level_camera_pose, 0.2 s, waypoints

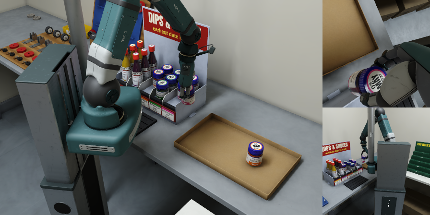R 89 762 1188, 9 88 47, -32 48 -82, 47, tips 15 17 124, 24 79 125, 7 80 125. Base. Camera 963, -2 58 81, 100 3 0
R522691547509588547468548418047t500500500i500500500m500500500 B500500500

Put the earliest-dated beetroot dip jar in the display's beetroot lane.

R513690556510589544467544417032t501516497i499491499m500490498
